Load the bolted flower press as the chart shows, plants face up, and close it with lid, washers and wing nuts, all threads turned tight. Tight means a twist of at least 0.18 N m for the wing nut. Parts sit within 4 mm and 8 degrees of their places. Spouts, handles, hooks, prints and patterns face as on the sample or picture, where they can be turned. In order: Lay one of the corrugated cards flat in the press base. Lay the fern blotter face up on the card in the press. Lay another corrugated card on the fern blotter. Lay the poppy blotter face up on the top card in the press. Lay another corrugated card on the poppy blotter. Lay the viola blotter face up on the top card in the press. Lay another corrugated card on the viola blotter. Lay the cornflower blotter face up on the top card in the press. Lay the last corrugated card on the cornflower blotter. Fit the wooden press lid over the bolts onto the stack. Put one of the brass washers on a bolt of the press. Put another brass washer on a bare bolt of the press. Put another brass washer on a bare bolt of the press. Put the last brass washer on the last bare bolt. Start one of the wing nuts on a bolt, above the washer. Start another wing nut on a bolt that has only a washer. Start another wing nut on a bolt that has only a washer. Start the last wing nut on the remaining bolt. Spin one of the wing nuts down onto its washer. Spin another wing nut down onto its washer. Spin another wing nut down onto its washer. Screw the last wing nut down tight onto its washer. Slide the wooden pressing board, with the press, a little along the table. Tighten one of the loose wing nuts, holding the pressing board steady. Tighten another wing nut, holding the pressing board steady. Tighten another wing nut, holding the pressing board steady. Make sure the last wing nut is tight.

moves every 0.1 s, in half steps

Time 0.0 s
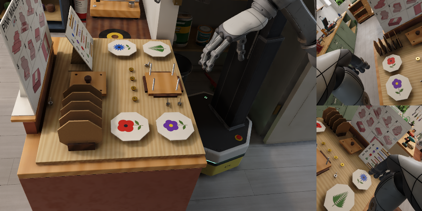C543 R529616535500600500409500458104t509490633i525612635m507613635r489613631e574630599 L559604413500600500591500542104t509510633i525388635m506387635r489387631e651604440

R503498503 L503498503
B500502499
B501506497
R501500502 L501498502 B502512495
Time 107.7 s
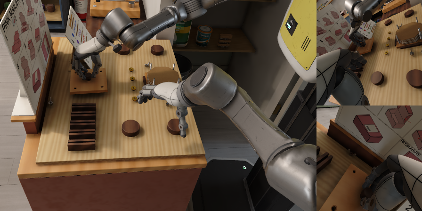C543 R457662458500600500401500486018t515532634i526565635m507567635r489560631e550614519 L523638389497600504568505427104t507526626i525373625m507372626r489371622e572568288

R550436508t501516496i498490497m499495498e510486541
R577448511t501518495i498489496e527496551
R595466515t502519495i498488496m500494498e541508552
R604478515t501518494e547512550
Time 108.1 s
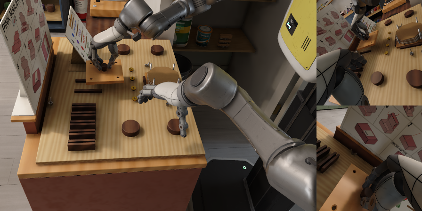C543 R474652461499600500401499486017t516532634i525565636m507567635r489560631e556614530 L524638389497600504568505427104t507526626i525373625m507372626r489371622e572568288

R604480515t501518494m500494497e547512547
R604482515t501518494i498487495e547510544
R604482515t501518494e547508541
R605482514t501518495e548506538
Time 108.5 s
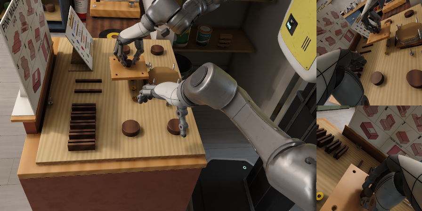C543 R495648465499600500401499486017t516532634i526565635m506566635r489560631e567617541 L523638389497600504568505427104t507526626i525373625m507372626r489371622e572568288

R605482514t501518495m500494498
R605482514t501518495i497488496
R604482515t501518494
R598490515t501518494
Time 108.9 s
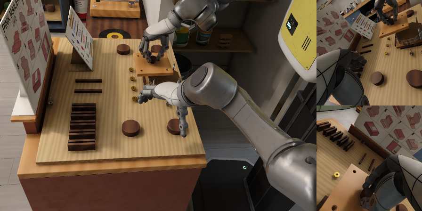C543 R515645468499600500401499486017t516532634i525565636m507566635r489560631e578618549 L524638389497600504568505427104t507526626i525373625m507372626r489371622e572568288

R588504512t501518494e549506524
R562518509t501518494
R531528503t501518494i498487495
R510522500t501518494
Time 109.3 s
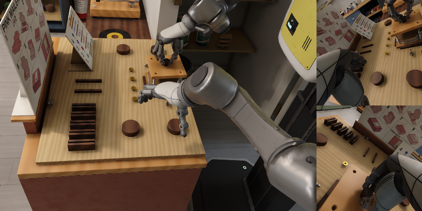C543 R528649470500600500401500486017t516532634i525565636m507566635r489560631e588621552 L524638389497600504568505427104t507526626i525373625m507372626r489371622e572568288

Rt501518495
R503500500t501518495
Rt501518495
Rt501518494
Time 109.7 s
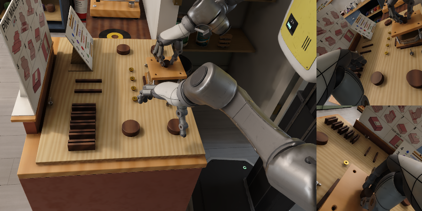C543 R528650470500600500401500486017t516532634i525565635m507566635r489560631e588621552 L523638389497600504568505427104t507526626i525373625m507372626r489371622e572568288

Rt501519494
R500498500t501519494
R497500503t501518494
R495502504t501518494
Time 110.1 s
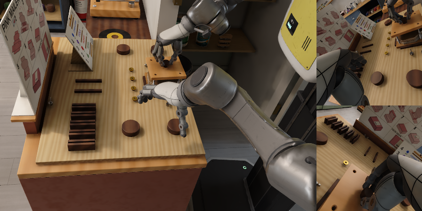C543 R527650470500600500401500486017t516532634i525565635m507566635r489560631e588621552 L523638389497600504568505427104t507526626i525373625m507372626r489371622e572568288

R498506501t501518494
R502512499t501518495
R503522500t501518495
R503530500t501518495m500495498
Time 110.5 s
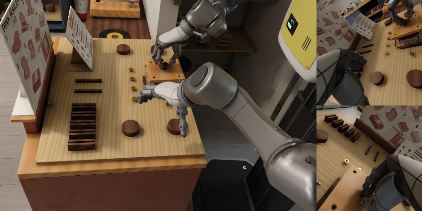C543 R527654470500600500401500486017t516532634i525565636m507566635r489560631e590622552 L524638389497600504568505427104t507526626i525373625m507372626r489371622e572568288

R501530502t501519494
R501522502t501518495
Rt501518494
R503502500t501518494
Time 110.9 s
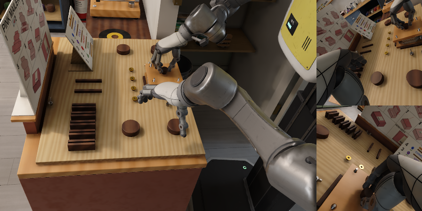C543 R527658470500600500401500486017t516532634i525565635m507566635r489560631e592623552 L524638389497600504568505427104t507526626i525373625m507372626r489371622e572568288

Rt501519494
R501498502t501519494
R501498502t500512497i499492498m500497499 Lt500498500i500500501m500502502r500504502
Rt500503500i500498500m500499500 Lt501495501i500504503m500506504r500507505
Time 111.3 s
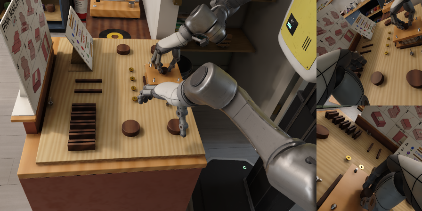C543 R527658470500600500401500486018t515532634i525565636m507566635r489560631e592624552 L524638389497600504568505427104t507525626i525373625m507373627r489374623e572568288

Rt500499500i500501500m500501500 Lt501492503i500508506m500509506r500510506
Rr500501500 Lt501490505i500510507m500510507r500511506
Rt500500499i500501499m500501499r500502500 Lt501490506i500511507m500511506r500511505
Rt500500499i500501500m500501500r500502500 Lt501494503i500511505m500511503r499511503
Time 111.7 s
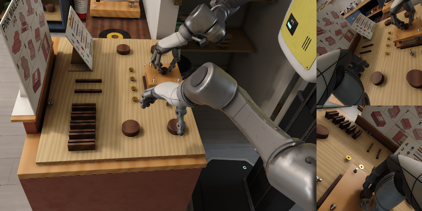C543 R527658471500600500401500486021t515530634i525566636m507567635r489560631e592623552 L523638389497600504568505427104t508515631i525383633m507384634r489386630e572568288

Rt500497500i500504500m500504500r500504500 Lt500500499i500511503m500511501r499510501
Rt499493500i499509500m500508500r500510500 Lt500501499i500511501m500511500r500510500
Rt499491500i500511500m500511500r500516500 Lt500498501i500510500m500511500r500510500
Rt499493500i500510500m500509500r500512500 Lt501494503i500509500m500511500r500510500
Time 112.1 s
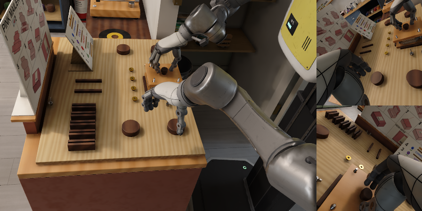C543 R527658471500600500401500486039t514522634i525577636m507577635r489574631e592623552 L524638389497600504568505427096t508512632i525400636m506401635r489401631e572568288

Rt500497500r500510500 Lt501491502i500509500m500510500r500510500
Lt502489501i500510500m500510500r500510500
Lt502491500i500510500m500511500r500511500
Lt501491500i500510500m500511500r500511500
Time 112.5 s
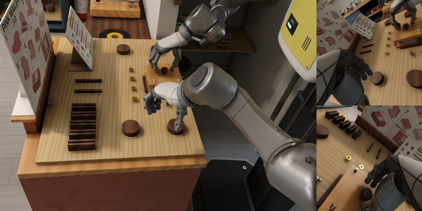C543 R527658471500600500401500486044t514520634i525581636m507580635r489581631e592623552 L524638389497600504568505427073t510501634i525411636m506413635r489413631e572568288

Lt501491500i500510500m500511500r500511500
Lt502490500i500511500m500505500r500505500
Lt502489500i500506500m500505500r500505500
Lt502489500i500505499m500504500r500503500
